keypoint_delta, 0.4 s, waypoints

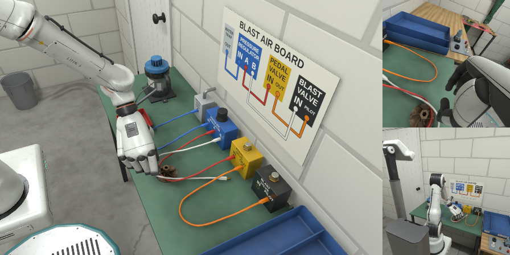R -101 694 579, 26 97 6, 18 1 -98, 8, tips 24 45 155, 25 88 156, 9 61 105, -14 57 94, -30 55 84. Base. Camera 796, 1 67 74, 100 -1 0

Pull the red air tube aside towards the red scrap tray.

R479499543516497478492499488t501502499i500497500m500500498r500500498l501500499 B500500500
